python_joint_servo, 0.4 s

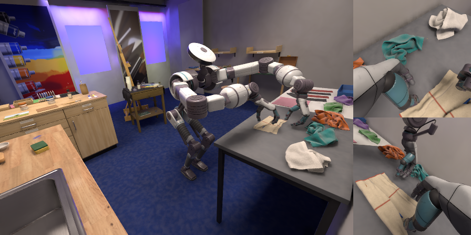R joints 125 34 -89 118 55 -74 72, 701 54 873, 0 5 -100, 95 30 2, 69, tips 22 16 153, 29 107 154, 6 104 155. L joints 142 42 -115 85 108 -65 34, 812 197 848, -50 -13 -86, -86 16 48, 31, tips 22 -33 153, 30 -84 154, 6 -83 154. Torso joints 284. Base. Camera 1107 -1068 1407, -72 57 -41, 65 76 -8
right.servo_j([2.179, 0.592, -1.546, 2.059, 0.957, -1.298, 1.254])
right.gripper.move(0.069)
right.move_thumb(0.022, 0.016, 0.153)
right.move_index(0.029, 0.107, 0.154)
right.move_middle(0.006, 0.104, 0.155)
left.servo_j([2.471, 0.737, -1.999, 1.483, 1.883, -1.131, 0.588])
left.gripper.move(0.031)
left.move_thumb(0.022, -0.033, 0.153)
left.move_index(0.030, -0.084, 0.154)
left.move_middle(0.006, -0.083, 0.154)
torso.move(0.284)
base.move(0.000, 0.000, 0.000)

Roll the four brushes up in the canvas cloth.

right.servo_j([2.160, 0.574, -1.547, 2.042, 0.919, -1.304, 1.310])
right.gripper.move(0.040)
right.move_thumb(0.022, 0.029, 0.153)
right.move_index(0.030, 0.089, 0.154)
right.move_middle(0.006, 0.086, 0.155)
left.servo_j([2.522, 0.815, -2.043, 1.655, 1.747, -1.003, 0.700])
left.gripper.move(0.030)
left.move_thumb(0.022, -0.032, 0.153)
left.move_middle(0.006, -0.084, 0.155)
